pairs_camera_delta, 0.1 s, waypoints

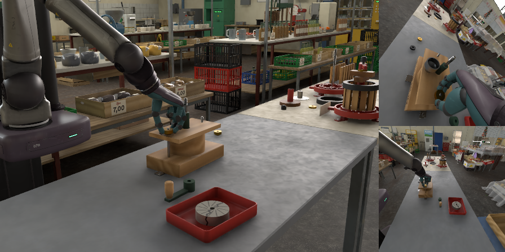R -60 7 1111, 0 96 29, 89 -13 43, 21, tips 14 27 124, 23 62 126, 6 63 125, -10 43 56, -22 42 51. Base. Camera 446, -1 -96 -28

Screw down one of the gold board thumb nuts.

position x=-1 y=+0 z=+0 rotation rx=-0.4 ry=+21.5 rz=+5.9 grip=-15 thumb thumb_x=+5 thumb_y=+27 thumb_z=-9 index index_x=-2 index_y=-13 index_z=-4 middle middle_x=-1 middle_y=-12 middle_z=-5 ring ring_x=+0 ring_y=+0 ring_z=+0 little little_x=+1 little_y=-1 little_z=+1 | base forward=+0 left=+0 turn_left=+0.0
